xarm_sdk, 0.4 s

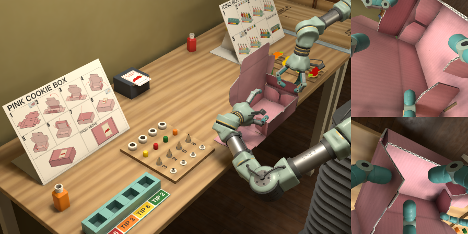R 462 -18 123, -1 19 -98, -10 98 19, 48, tips 0 -32 133, 28 16 134, -28 16 134. L 497 165 103, 18 -96 -19, -86 -7 -50, 104, tips 0 60 147, 52 -30 147, -52 -29 147. Base. Camera -359 1406 1123, 59 -56 -59, -68 -73 1
right.set_servo_cartesian([461.7, -17.7, 123.2, 169.3, 0.3, -174.1])
right.set_gripper_position(289)
right.move_thumb(0.0, -31.7, 132.9)
right.move_index(28.0, 16.1, 134.1)
right.move_middle(-28.2, 16.2, 133.8)
left.set_servo_cartesian([496.5, 164.7, 103.2, -111.0, -57.7, -151.3])
left.set_gripper_position(621)
left.move_thumb(0.0, 59.6, 146.7)
left.move_index(52.5, -30.2, 146.7)
left.move_middle(-51.8, -29.3, 146.9)
base.move(0.0, 0.0, 0.0)

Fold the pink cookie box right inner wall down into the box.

right.set_servo_cartesian([511.2, -109.8, 144.6, 173.6, -0.1, -172.6])
right.set_gripper_position(355)
right.move_thumb(0.0, -37.2, 137.9)
right.move_index(32.5, 18.7, 138.6)
right.move_middle(-32.5, 18.4, 138.5)
left.set_servo_cartesian([498.1, 164.4, 85.1, -112.2, -59.3, -150.2])
left.set_gripper_position(755)
left.move_thumb(0.0, 66.7, 145.7)
left.move_index(52.7, -31.0, 147.0)
left.move_middle(-81.8, -24.3, 137.9)
base.move(-0.1, 0.0, 0.0)
